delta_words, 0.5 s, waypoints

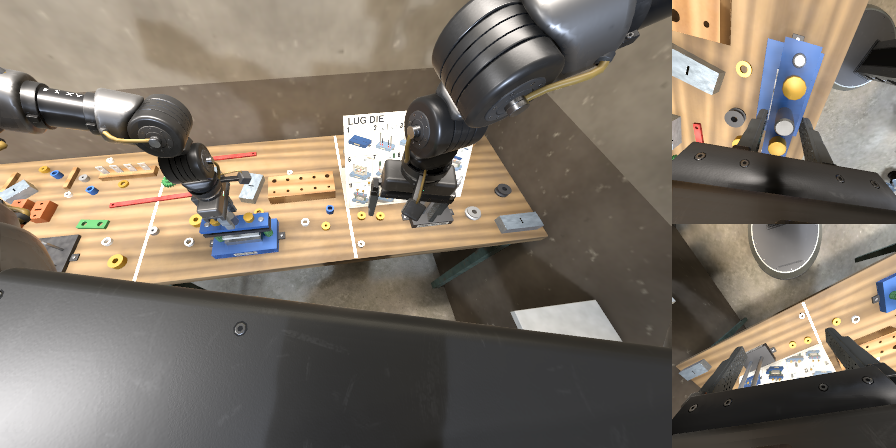R 133 397 245, 0 100 0, -99 0 12, 110. L -290 546 321, 0 100 0, 13 0 -99, 45. Base. Camera 695, 0 88 48, 100 0 0

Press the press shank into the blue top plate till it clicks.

R right 0 L up 70 near 1 tipaway 0 B500500500
